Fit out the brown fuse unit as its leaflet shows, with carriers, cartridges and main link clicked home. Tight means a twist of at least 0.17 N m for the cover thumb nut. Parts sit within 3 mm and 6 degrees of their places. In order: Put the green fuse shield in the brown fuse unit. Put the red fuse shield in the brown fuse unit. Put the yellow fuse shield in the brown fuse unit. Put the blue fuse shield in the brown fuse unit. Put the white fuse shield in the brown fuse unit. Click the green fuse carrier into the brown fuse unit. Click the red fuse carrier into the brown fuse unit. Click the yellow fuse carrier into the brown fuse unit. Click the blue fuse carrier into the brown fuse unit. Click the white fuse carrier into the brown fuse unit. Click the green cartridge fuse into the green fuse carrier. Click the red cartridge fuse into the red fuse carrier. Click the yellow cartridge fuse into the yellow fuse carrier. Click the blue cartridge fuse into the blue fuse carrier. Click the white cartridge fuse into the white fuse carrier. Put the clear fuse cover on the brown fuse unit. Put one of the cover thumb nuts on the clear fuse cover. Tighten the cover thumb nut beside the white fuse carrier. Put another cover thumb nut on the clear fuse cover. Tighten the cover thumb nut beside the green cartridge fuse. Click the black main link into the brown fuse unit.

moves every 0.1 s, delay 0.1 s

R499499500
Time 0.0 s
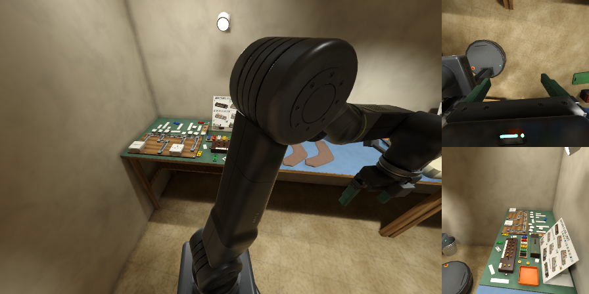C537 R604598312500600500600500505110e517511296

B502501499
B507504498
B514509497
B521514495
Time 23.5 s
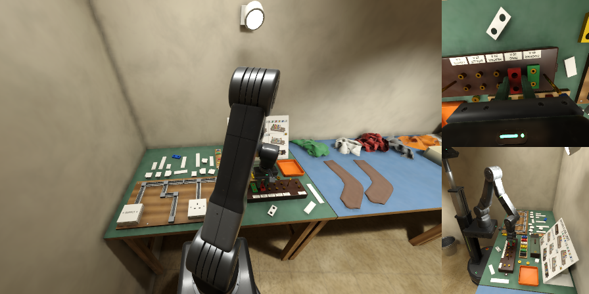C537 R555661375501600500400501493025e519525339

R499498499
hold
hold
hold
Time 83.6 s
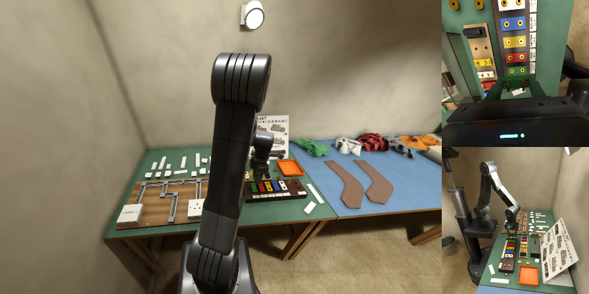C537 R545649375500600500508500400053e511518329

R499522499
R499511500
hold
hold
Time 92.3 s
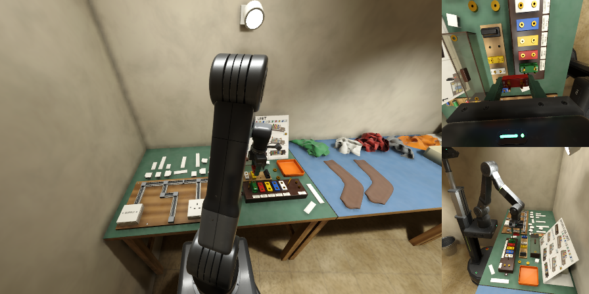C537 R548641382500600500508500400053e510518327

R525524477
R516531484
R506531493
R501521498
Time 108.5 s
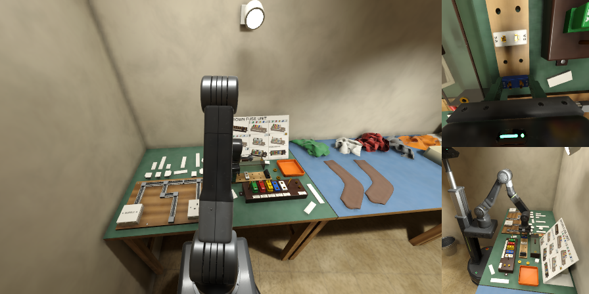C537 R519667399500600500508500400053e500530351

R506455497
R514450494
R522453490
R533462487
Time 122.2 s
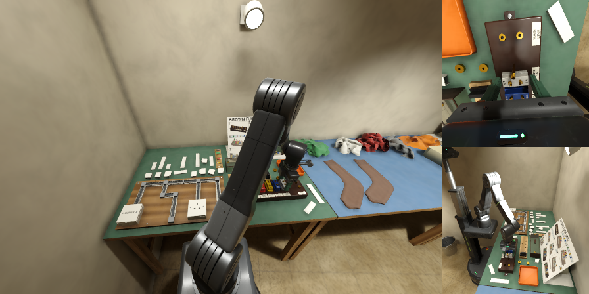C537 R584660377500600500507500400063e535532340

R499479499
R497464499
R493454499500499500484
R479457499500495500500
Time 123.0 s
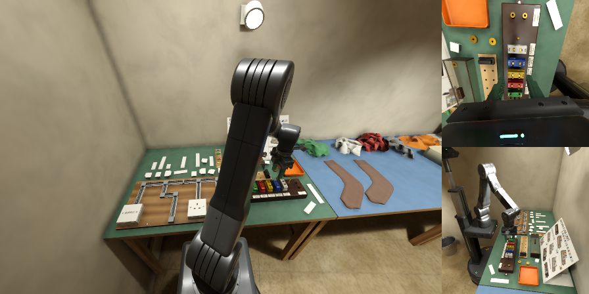C537 R565638377501600500527500404047e517518326

R444502502500480501500
R445502506500480501500
R445502510500481500500
R446503515500481500500
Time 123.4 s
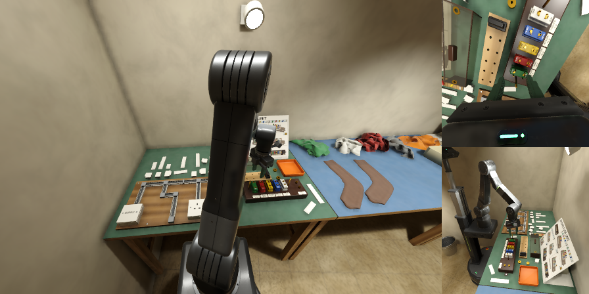C537 R542639380501600500554500416047e506516323

R448503519500480501500
R451503525500480501500
R454502531500481501500
R458503536500481501500
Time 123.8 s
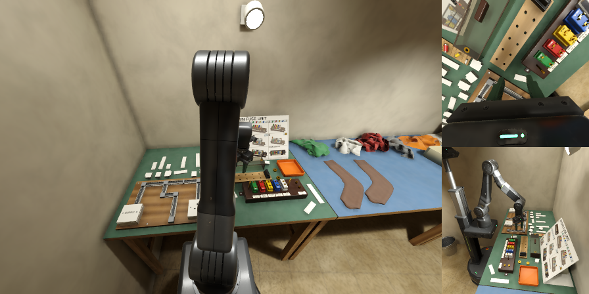C537 R521640391500600500576499435047e499517328

R462503540501480501500
R467503544501480500500
R472502547500481500500
R477502550500481501500
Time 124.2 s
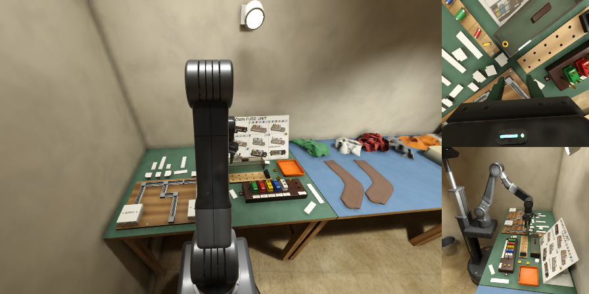C537 R507641410501600500591499459047e493523340

R481502552501480501500
R486502552501480500500
R489502552500481500500
R492502548500483500500
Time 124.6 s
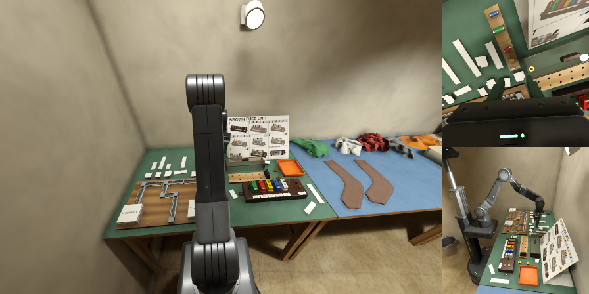C537 R500643432500600499599500487047e490534355

R495504544501484500500
R496512542501485500500
R496523540501487500500
R497533529501492500500
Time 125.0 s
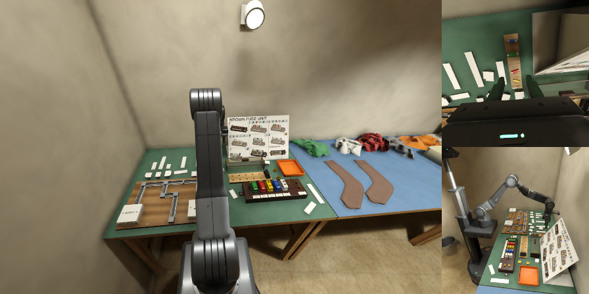C537 R499648451500600500600500510047e489547369

R499536515
R500530504
R500520500
R500510499
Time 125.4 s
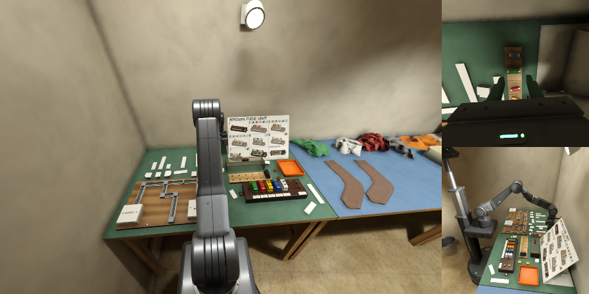C537 R498661455500600500599500512047e488556375

R500504499
R500501499
hold
hold
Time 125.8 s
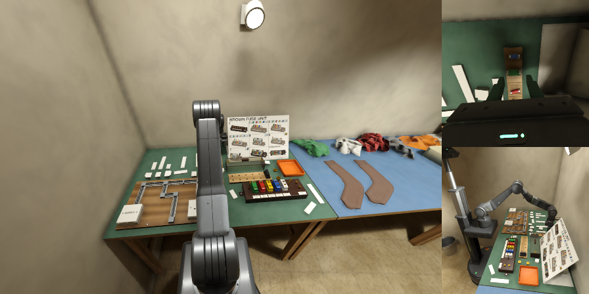C537 R498662455500600500599500512047e488556376

hold
hold
hold
R501499499
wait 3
R498504501500503501500
R497509503500505501500
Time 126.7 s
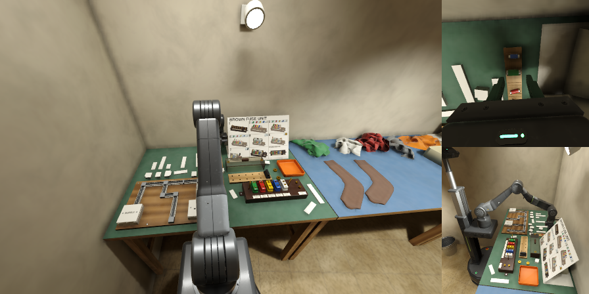C537 R498662455500600500599500511047e488557376

R498513503500504500500
R499513501
R499510499
R500504499
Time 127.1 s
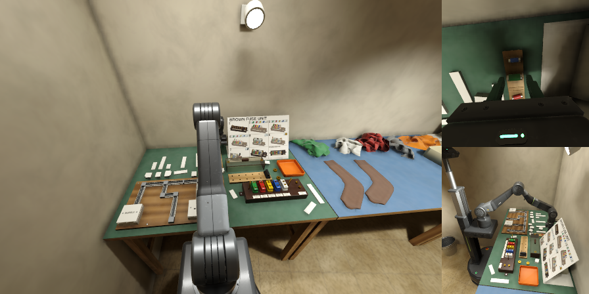C537 R498668456500600500600500507047e488560378

hold
hold
R500500499500500500484
hold
hold
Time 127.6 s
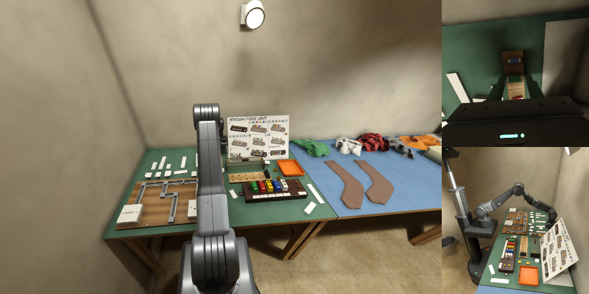C537 R498669456500600500600500507047e488560378

hold
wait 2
R500499500500500500495
hold
R500499499
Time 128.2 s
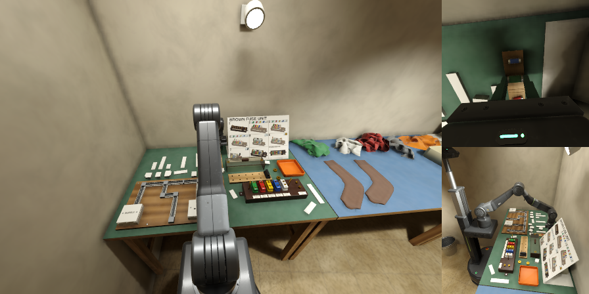C537 R498669456500600500600500507034e488561378

hold
hold
R500490499
R500479499
R500464498
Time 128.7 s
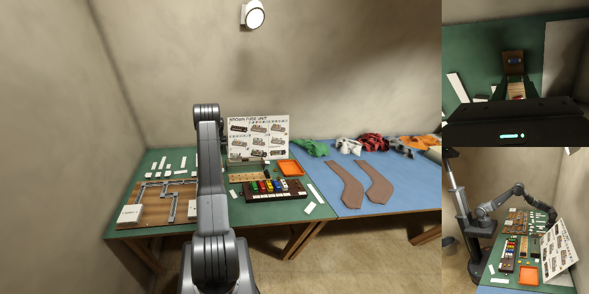C537 R498666456500600500600500507034e488558377

R500454495
R499451484500503500500
R498456472500507500500
R498469463500513500500
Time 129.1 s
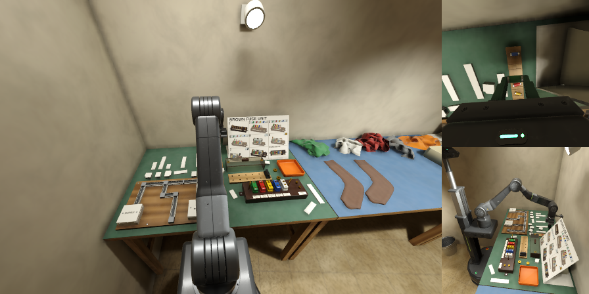C537 R497648452500600501600500504034e488545367

R498483458499518500500
R499493456499520500500
R500496455499520500500
R503497451500521500500
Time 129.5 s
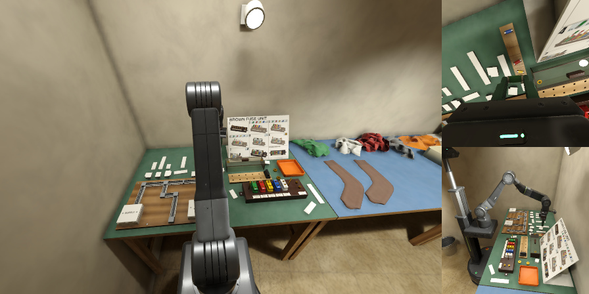C537 R496642435500600500598500478034e488533354

R506497447500523500500
R512497446500524500500
R517498448499524500500
R524498451499524500500
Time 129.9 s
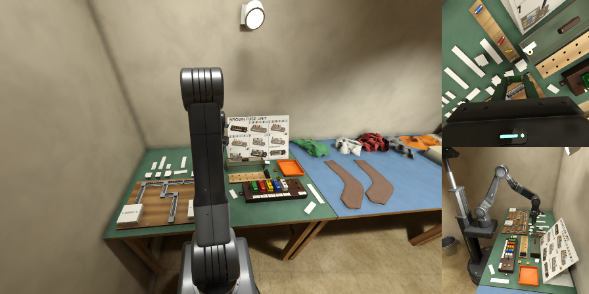C537 R500641413500600501584500446034e491522339

R529497453500524500500
R534497457500524500500
R538497461500524500500
R542498466499524500500
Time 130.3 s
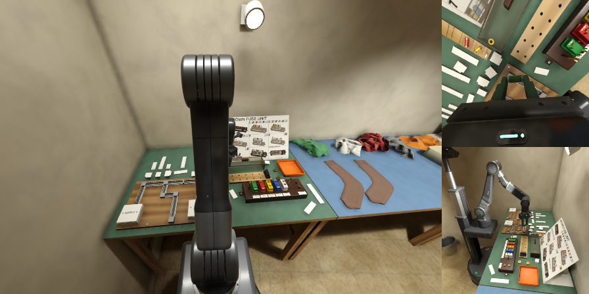C537 R512640394500600501560501420034e496516327

R545498469499524500500
R548498473499523499500
R548498476500523499500
R545502479500521499500
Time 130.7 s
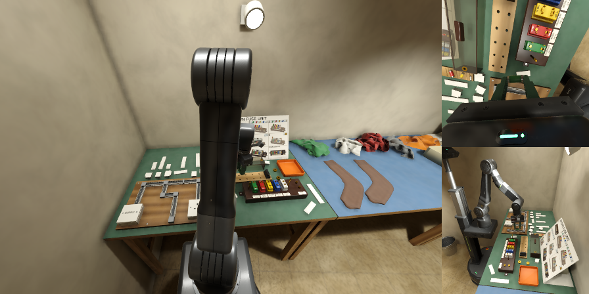C537 R531639381500600500529500404034e504515322

R539508482500518499500
R525517489500511499500
R511522495
R502517499
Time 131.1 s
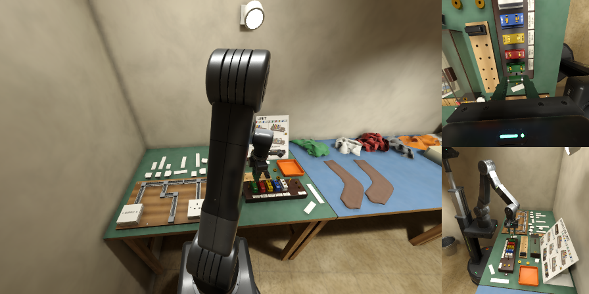C537 R545644374500600500507500400034e509517325

R499509500
hold
hold
hold
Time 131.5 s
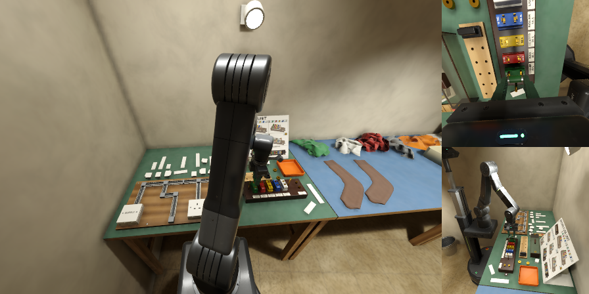C537 R545648374500600500507500400034e510518327

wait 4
R499504500
R499508500500500500490
R499509499
R499507499
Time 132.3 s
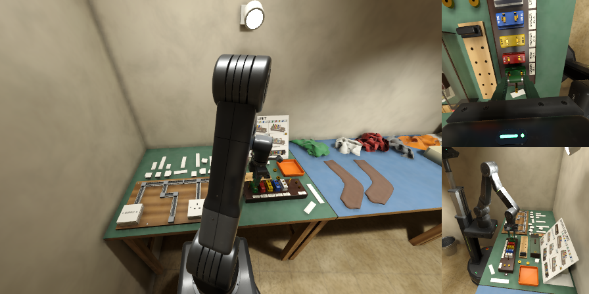C537 R545650375500600500507500400034e511519329

R499505499
R500504499
R500506499
R500508499
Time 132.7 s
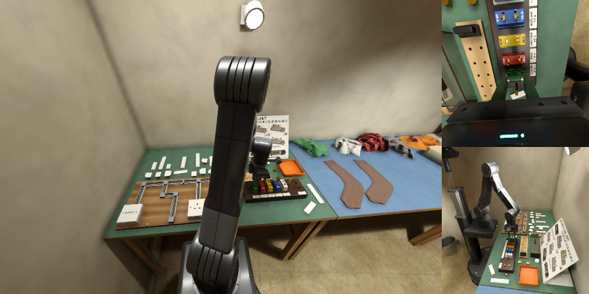C537 R545652375500600501507501400034e511519331

R500509499
R500508499
R499503499
R499500499
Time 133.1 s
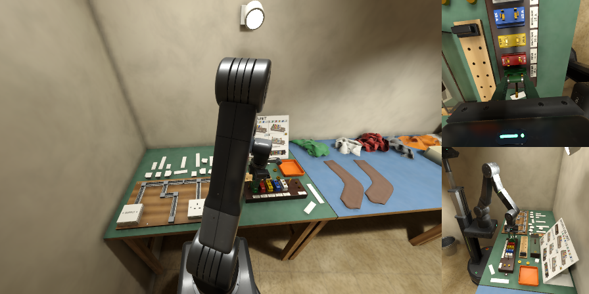C537 R545653375500600501507500400034e512520332

R500499499
hold
hold
R500499499500500500510
